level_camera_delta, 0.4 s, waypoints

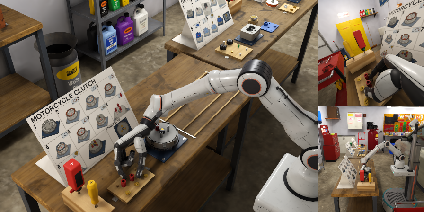R -100 1070 868, 10 61 -78, -99 0 -12, 16, tips 21 40 177, 22 93 178, 9 61 104, -14 57 93, -30 56 84. Base. Camera 1108, 0 65 76, 100 0 0

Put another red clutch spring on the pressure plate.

R500500500502499500494t500504500i500496500m500500501r500500501l500500501 B500500500
